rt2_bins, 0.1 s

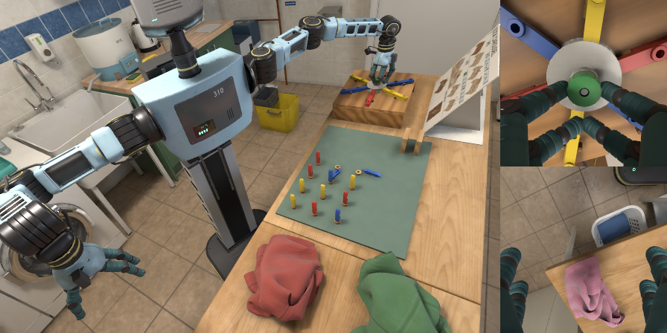R 361 -440 258, 0 0 -100, 0 100 0, 112, tips 19 -66 131, 19 66 131, -19 66 131, -19 -66 131. L 168 770 126, 0 0 -100, -2 100 0, 23, tips 19 20 130, 19 -19 130, -19 -6 126, -19 6 126. Base. Camera 802 -257 776, -66 32 -68, 58 79 -19

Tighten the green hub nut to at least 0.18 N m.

0 128 128 128 128 128 128 0 128 128 128 128 128 128 128 128 128 128 128 128 127 125 128 128 128 85 237 128 128 128 128 128 128 128 128 128 128 128 128 128 128 128
